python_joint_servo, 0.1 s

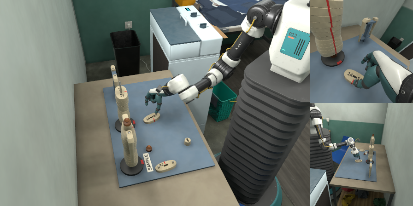R joints 1 18 97 -22 -85 103, 416 -442 84, 34 -3 -94, -9 -100 0, 40, tips 15 9 124, 15 85 125, 6 44 74, -10 40 66, -22 39 59. Torso joints 457. Base. Camera 1062 234 979, -52 -52 -68, -71 70 0
arm.servo_j([0.017, 0.309, 1.689, -0.376, -1.478, 1.804])
arm.gripper.move(0.040)
arm.move_thumb(0.015, 0.009, 0.124)
arm.move_index(0.015, 0.085, 0.125)
arm.move_middle(0.006, 0.044, 0.074)
arm.move_ring(-0.010, 0.040, 0.066)
arm.move_little(-0.022, 0.039, 0.059)
torso.move(0.457)
base.move(0.000, 0.000, 0.000)

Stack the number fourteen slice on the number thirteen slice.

arm.servo_j([0.016, 0.250, 1.629, -0.451, -1.462, 1.882])
arm.gripper.move(0.041)
arm.move_little(-0.021, 0.040, 0.059)
